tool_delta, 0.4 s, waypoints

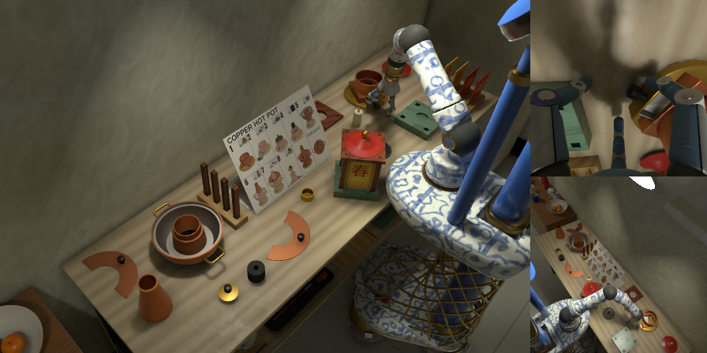R 501 1299 1608, -2 100 7, -25 -7 97, 84, tips 0 -50 146, 44 25 146, -43 25 147. Base. Camera 1339, 0 73 68, 100 0 0

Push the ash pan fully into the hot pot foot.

R500530503500500500499t500500500i499501500m500500500 B500500500
